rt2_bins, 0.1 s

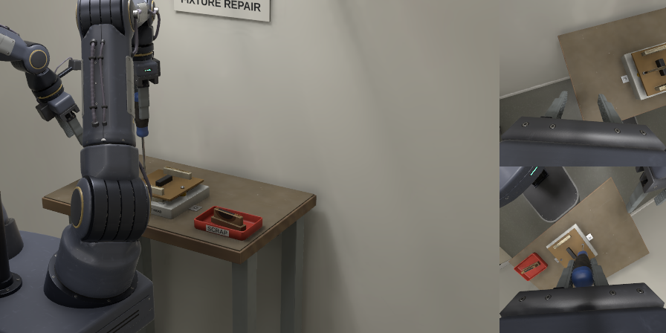R 472 56 207, 0 0 -100, 51 86 0, 29. L 461 245 119, 39 -16 -91, -37 -93 0, 58. Base. Camera -914 -1062 769, 80 48 -37, 52 -86 0

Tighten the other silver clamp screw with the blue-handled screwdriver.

0 128 128 128 128 127 85 255 128 128 128 128 128 128 120 128 128 128
